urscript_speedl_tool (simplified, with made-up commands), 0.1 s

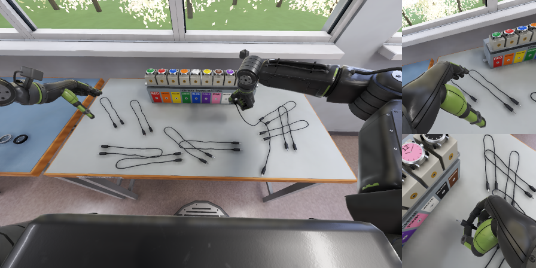R 152 435 468, -46 85 24, 89 43 17, 1, tips 19 34 106, 19 55 108, 7 45 62, -10 43 56, -22 42 51. L -402 354 381, 41 90 14, 15 8 -98, 96, tips 15 12 123, 21 -106 124, 4 -106 125, -13 -107 122, -28 -104 102. Base. Head 1 56. Camera 553, 0 83 56, 100 0 0

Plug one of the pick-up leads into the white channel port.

right: speedl(in_tool([0.034, 0.060, 0.198, 0.02, 0.24, 0.52]), a=5)
right: rq_move(255)
right: set_thumb([0.000, 0.000, 0.000])
right: set_index([0.000, 0.000, 0.000])
right: set_middle([0.000, 0.000, 0.000])
right: set_ring([0.000, 0.000, 0.000])
right: set_little([0.000, 0.000, 0.000])
left: speedl(in_tool([0.000, 0.000, 0.000, 0.00, 0.00, 0.00]), a=5)
left: rq_move(0)
left: set_thumb([0.000, 0.000, 0.000])
left: set_index([0.000, 0.000, 0.000])
left: set_middle([0.000, 0.000, 0.000])
left: set_ring([0.000, 0.000, 0.000])
left: set_little([0.000, 0.000, 0.000])
set_base([0.000, 0.000, 0.00])
set_head([0.00, 0.00])
